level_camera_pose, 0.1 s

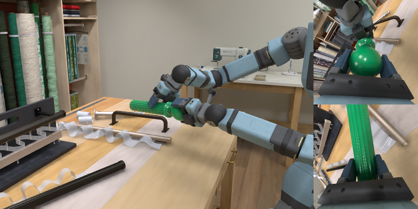R 0 345 1197, -57 81 14, 74 44 51, 49. L 92 328 1078, -61 15 78, 48 85 21, 72. Camera 546, 0 27 96, 100 0 0
R500586549443581514574544551049 L523582519439515578548585521072

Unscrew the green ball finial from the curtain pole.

R500586549443581514574544550039 L523582519439515578571553546063
